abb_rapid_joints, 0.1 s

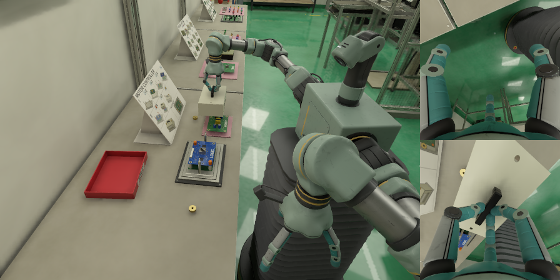R joints 133 83 -123 93 -127 123 -23, 382 -562 190, 0 1 -100, -98 18 0, 9, tips 0 -18 146, 7 6 143, -8 6 143. L joints 148 77 -113 121 -119 147 -101, 299 395 311, 0 0 -100, 0 -100 0, 142, tips 0 82 147, 71 -41 147, -71 -41 147. Torso joints 357. Base. Camera 504 694 823, -7 -79 -61, -100 7 1
T_ROB_R: MoveAbsJ [133.1,82.6,-123.0,92.5,-126.8,123.4,-23.5], vmax, fine, tool0;
T_ROB_R: g_MoveTo 8.6;
T_ROB_R: Set_thumb [0.0,-18.4,146.0];
T_ROB_R: Set_index [6.8,5.8,143.0];
T_ROB_R: Set_middle [-7.8,5.7,142.9];
T_ROB_L: MoveAbsJ [148.4,76.8,-112.7,121.4,-119.4,146.8,-101.2], vmax, fine, tool0;
T_ROB_L: g_MoveTo 142.1;
T_ROB_L: Set_thumb [0.0,82.0,146.6];
T_ROB_L: Set_index [71.1,-41.0,146.5];
T_ROB_L: Set_middle [-71.1,-41.1,146.5];
Set_torso [357.3];
Set_base [0.0,0.0,0.0];

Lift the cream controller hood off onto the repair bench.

T_ROB_R: MoveAbsJ [133.0,84.7,-123.8,81.6,-130.5,123.4,-36.5], vmax, fine, tool0;
T_ROB_R: g_MoveTo 0.0;
T_ROB_R: Set_thumb [0.0,3.7,133.2];
T_ROB_R: Set_index [4.8,-9.1,137.2];
T_ROB_R: Set_middle [-5.4,-8.2,137.2];
